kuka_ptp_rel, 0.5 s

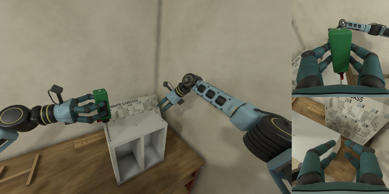R joints 96 23 -83 48 -72 68 -123, 690 -105 348, 35 51 -79, 83 -56 0, 20, tips 18 -18 131, 19 18 131, -19 18 131, -19 -19 131. L joints 34 68 -18 115 140 -43 37, 485 154 477, 37 -93 -2, -93 -37 -2, 35, tips 19 24 129, 19 -27 131, -19 -26 131, -19 25 131. Torso joints 791. Base. Head -1 27. Camera 141 -2 682, 89 -1 -45, -1 -100 0

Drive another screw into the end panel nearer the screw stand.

R: PTP_REL {A1 0.02, A2 0.12, A3 -0.01, A4 0.22, A5 -0.01, A6 -0.03, A7 0.10}
R: GRIP(19.4)
L: PTP_REL {A1 -0.05, A2 0.06, A3 0.06, A4 0.09, A5 0.02, A6 0.04, A7 0.02}
L: GRIP(20.0)
